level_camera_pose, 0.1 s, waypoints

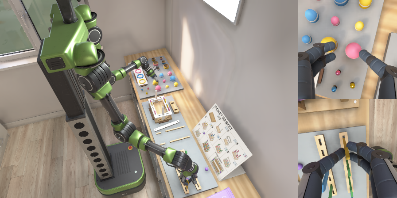R 146 1158 454, -8 98 -15, -96 -12 -24, 1, tips 0 -11 145, 12 7 147, -12 8 146. L -7 1165 1394, 39 87 29, 40 13 -91, 43, tips 0 31 145, 12 -30 146, -12 -29 146. Base. Camera 2070, -5 71 70, 100 7 0
R537790364492598485404488476001t500500500i500500500m500500500 L498791599539587529540513409043t500500500i500500500m500500500 B500500500

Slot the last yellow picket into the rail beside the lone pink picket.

R537776368509598481404504474000t500510496i500492497m500493497 L498791598539587529540512409044 B499500500
